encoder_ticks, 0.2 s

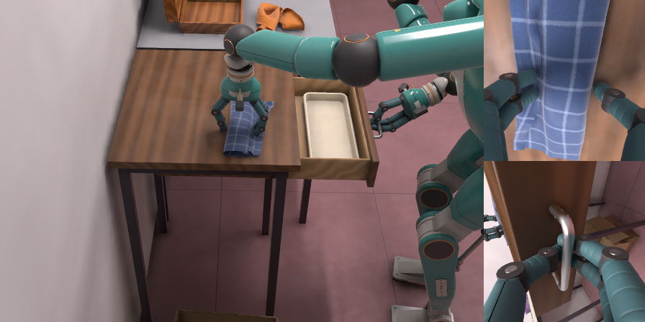R joints 56 30 -118 117 -43 -93 -69, 285 -28 690, 82 37 -44, -40 -18 -90, 0, tips 0 -3 143, 12 1 144, -12 3 144. L joints 91 38 -82 57 -89 74 44, 608 167 776, -2 0 -100, 99 12 -2, 62, tips 0 42 145, 12 -38 146, -12 -38 146. Torso joints 445. Base. Camera 406 1259 1693, 13 -72 -68, -98 -19 2
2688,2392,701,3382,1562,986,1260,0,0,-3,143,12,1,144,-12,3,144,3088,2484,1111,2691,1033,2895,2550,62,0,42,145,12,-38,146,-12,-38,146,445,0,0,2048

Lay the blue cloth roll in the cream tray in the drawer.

2686,2391,698,3387,1559,983,1259,0,0,16,130,12,-13,136,-12,-13,136,3085,2491,1109,2707,1033,2895,2558,44,0,37,145,12,-33,146,-12,-33,146,444,0,0,2048
